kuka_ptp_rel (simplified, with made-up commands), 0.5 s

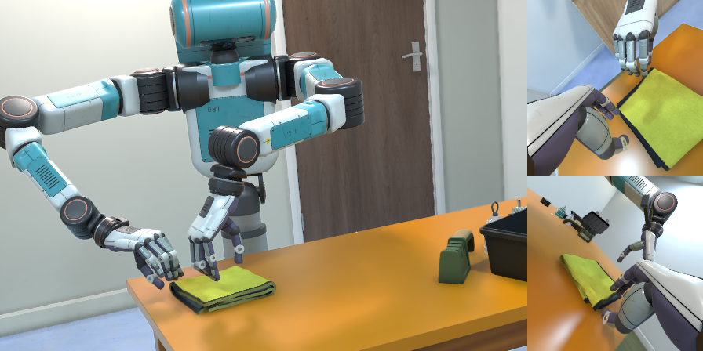R joints 94 58 -123 100 -152 -16 -133, 541 -144 43, 24 42 -87, 45 75 49, 36, tips 15 22 122, 21 73 123, 4 73 123, -12 74 120, -28 75 107. L joints 90 12 -92 61 91 -66 -21, 625 -27 82, -9 30 -95, -34 89 31, 40, tips 15 -20 122, 21 -75 123, 4 -75 123, -13 -75 119, -27 -77 107. Torso joints 315. Camera 1951 49 507, -98 1 -20, 3 99 -10

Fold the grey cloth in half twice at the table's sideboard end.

R: PTP_REL {A1 -1.62, A2 -2.18, A3 -2.11, A4 -9.45, A5 -5.41, A6 -22.45, A7 -0.11}
R: GRIP(36.3)
L: PTP_REL {A1 0.77, A2 -13.60, A3 -2.19, A4 -14.99, A5 -1.79, A6 -4.06, A7 1.21}
L: GRIP(40.1)
